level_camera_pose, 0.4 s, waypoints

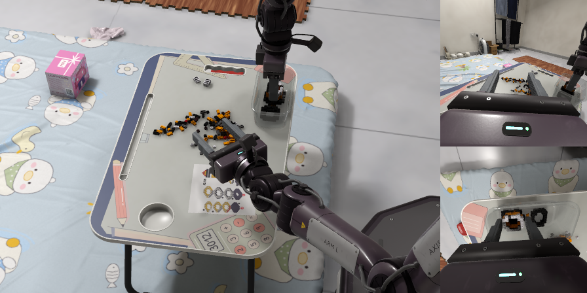R 103 1168 1289, 0 100 0, -16 0 -99, 50. L -40 1081 1059, -55 6 84, 84 1 55, 62. Camera 1568, -2 73 69, 100 2 0
R526792572500600500484500401050 L490770515445506584584501555062

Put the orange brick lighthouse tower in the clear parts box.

R526774572500600500484500401075 L490770515446505584584500555062
